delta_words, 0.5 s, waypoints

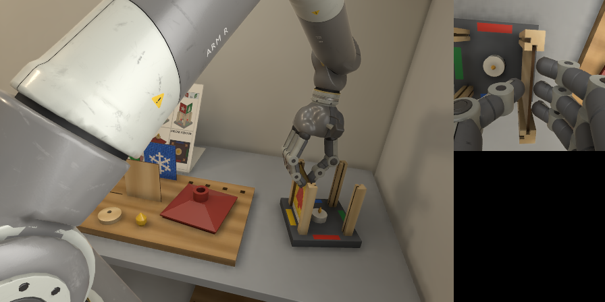R 211 381 623, -10 98 -15, -99 -11 -3, 10, tips 0 -18 176, 30 16 178, 0 15 178, -30 15 178. Camera 537, 2 46 89, 100 -5 0

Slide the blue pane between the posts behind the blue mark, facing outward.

R left 9 up 55 away 2 open 10t500495500i500504501m500505500r500505500
